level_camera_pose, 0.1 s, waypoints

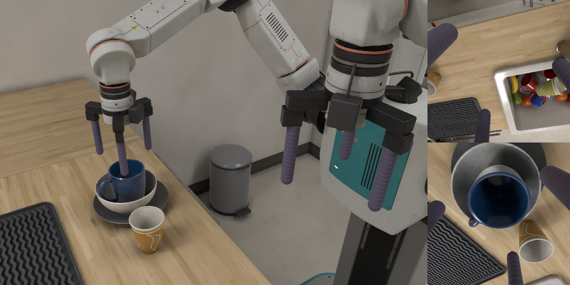R -205 493 754, 0 100 0, 75 0 66, 116. L 170 309 425, 0 100 0, 53 0 -85, 116. Camera 652, 1 52 86, 100 -1 0
R449623438500600500575500566116 L543577356500600500553500415116

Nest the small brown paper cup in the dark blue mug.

R450623436500600500575500566115
